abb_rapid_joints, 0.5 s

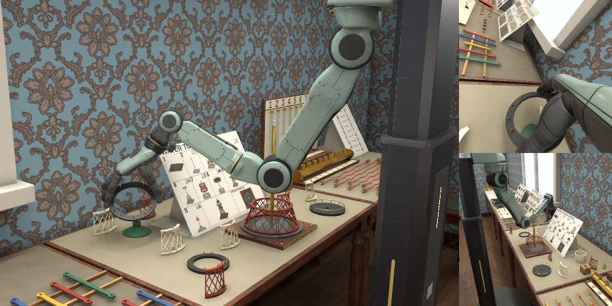R joints -26 22 98 15 -87 -20, 595 325 889, -2 0 -100, 65 76 -1, 115, tips 20 -18 144, 28 133 145, 5 132 147, -16 124 146. Torso joints 627. Base. Camera -461 1250 1348, 59 -78 -22, -80 -60 1
MoveAbsJ [-25.6,22.4,97.9,14.9,-86.7,-20.1], vmax, fine, tool0;
g_MoveTo 115.2;
Set_thumb [19.7,-18.2,144.3];
Set_index [27.8,133.4,145.3];
Set_middle [4.9,131.8,147.4];
Set_ring [-16.1,123.6,145.8];
Set_torso [626.9];
Set_base [0.0,0.0,0.0];

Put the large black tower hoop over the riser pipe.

MoveAbsJ [-25.6,22.4,98.2,14.9,-86.9,-20.1], vmax, fine, tool0;
Set_thumb [16.2,0.8,147.3];
Set_index [26.5,112.3,151.2];
Set_middle [6.6,118.7,149.4];
Set_ring [-15.8,121.4,146.3];
Set_base [-40.5,0.0,0.0];
